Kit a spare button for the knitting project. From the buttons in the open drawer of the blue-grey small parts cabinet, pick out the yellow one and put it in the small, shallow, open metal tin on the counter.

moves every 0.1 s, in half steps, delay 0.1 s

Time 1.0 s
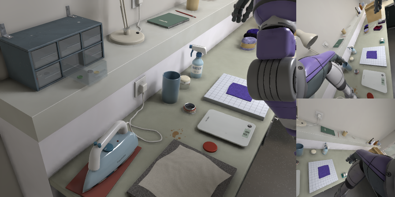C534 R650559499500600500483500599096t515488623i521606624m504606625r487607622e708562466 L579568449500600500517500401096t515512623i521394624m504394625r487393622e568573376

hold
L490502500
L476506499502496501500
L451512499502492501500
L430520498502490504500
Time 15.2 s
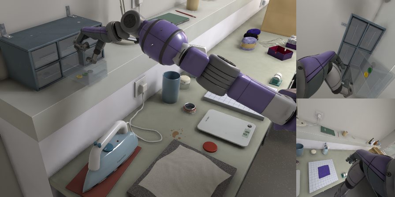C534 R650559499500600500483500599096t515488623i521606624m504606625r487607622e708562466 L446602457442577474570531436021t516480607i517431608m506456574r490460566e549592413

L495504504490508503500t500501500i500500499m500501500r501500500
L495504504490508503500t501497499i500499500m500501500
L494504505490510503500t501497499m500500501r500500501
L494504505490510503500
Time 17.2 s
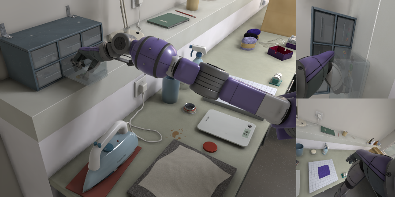C534 R649559499500600500483500599096t515488623i521606624m504606625r487607622e708562466 L439621461437570466558514420016t517476606i517431607m506457575r490460566e547602423

hold
L502502497501502496500
L502508497502504494500
L502514497
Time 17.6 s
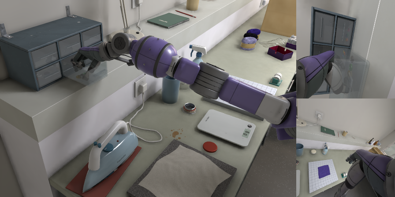C534 R650559499500600500483500599096t515488623i521606624m504606625r487607622e708562466 L440621461438571467558513419016t517476606i517431607m506457575r490460566e547603423

L500514500
L500508500
L500508500498500499500t501500501
hold
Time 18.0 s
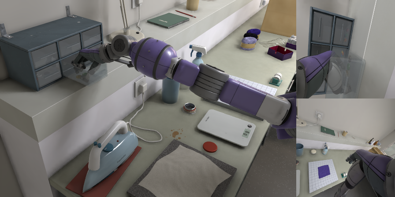C534 R650559499500600500483500599096t515488623i521606624m504606625r487607622e708562466 L440623460438571468557513419016t515475605i517431607m506457575r490460566e546603421

Lt502499501i500502500
Lt502496501i500505500
hold
Li501505500
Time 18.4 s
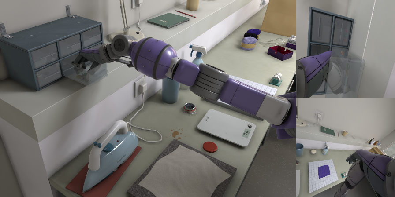C534 R650559499500600500483500599096t515488623i521606624m504606625r487607622e708562466 L440623460438572467557512419012t515472606i517434608m506457575r490460566e546603421

Lt503498500i501505500
L497504500t503498500i501505500
Lt503498500i500505500
Lt502501500i500501499m500500499
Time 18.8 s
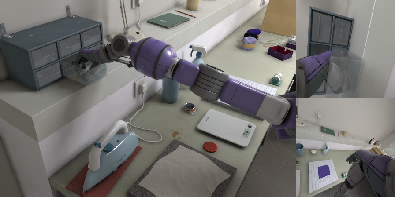C534 R650559499500600500483500599096t515488623i521606624m504606625r487607622e708562466 L440623460438572467557512419007t515470606i518439608m506457575r490460566e546603421

Lt502498499i500503498m500500497r500500497
hold
Lt503497499i501504498m500500497r500500497
Lt502498499m500500497r500500497
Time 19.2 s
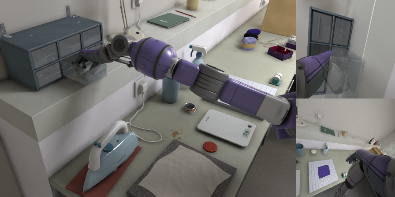C534 R650559499500600500483500599096t515488623i521606624m504606625r487607622e708562466 L440623460438572467557512419006t515469606i518439608m506457572r490460564e546603421

Li501505498m500500497r500500497
Lm500500497r500500497
hold
L497504500m500500497r500499498
L497496500500498503500
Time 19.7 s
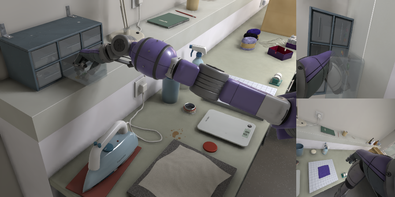C534 R650559499500600500483500599096t515488623i521606624m504606625r487607622e708562466 L440623460438572467557512419006t516469606i518439608m506456568r490460560e546603421

L496490502501498506500
L496482502500498507500t501498500i500503500m500499498r500499499
L499478502t501498500i500502500r500499499
L500474500499500504500t500499502i500500502m500500509r500501508
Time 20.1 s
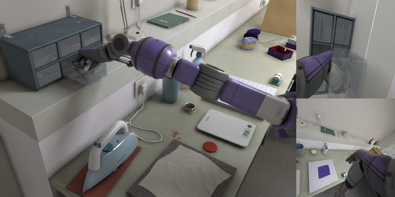C534 R649559499500600500483500599096t515488623i521606624m504606625r487607622e708562466 L439621461437570467558514419002t517467605i519444606m506456565r490459558e546602421

L503470500501502506500t500496501i500503501
L504464498501502506500t500496501i500504501
L502474497t500495500i500505500
L501488498
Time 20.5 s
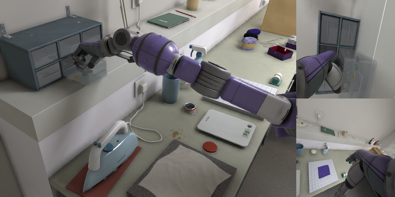C534 R649559499500600500483500599096t515488623i521606624m504606625r487607622e708562466 L440615460434568467556516419000t518464606i519446608m506457574r490460566e547600420

Lt500496500
hold
Lt500496500
L498504499500498500500t500499498i500503498r500500499
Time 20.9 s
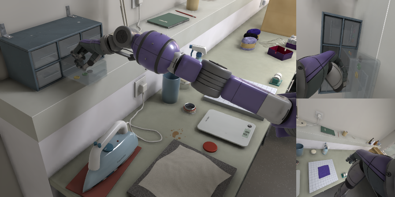C534 R649559499500600500483500599096t515488623i521606624m504606625r487607622e708562466 L440614460434567467556516419000t518460607i519448608m506456574r490460566e547599421

L496512499497496500500t501498498i501504498m500500497r500500497
L492522497493492502500
L489530494492490504500t500498499m500500497r500500497
L489530494493490502500m500500497r500499497
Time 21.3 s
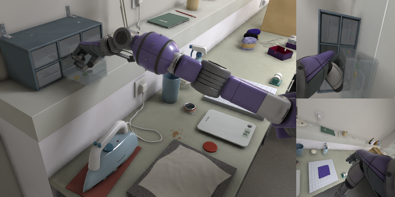C534 R650559499500600500483500599096t515488623i521606624m504606625r487607622e708562466 L439616460435566464559515420000t518460606i519449608m507456572r490460564e547601422

L492526497494492501500
L496520499m500500498
L497516498496498499500i500502499
L500512497497500498500t500498499
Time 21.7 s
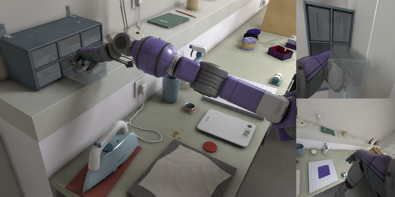C534 R650559499500600500483500599096t515488623i521606624m504606625r487607622e708562466 L437621459436564458563512423000t517460606i520449608m507456569r490459561e547604426

L506508499499502494500
L507508500500504493500i501503498m500500499r500500499
L506506499499504494500t500499499i500502499
L502504501i500501499
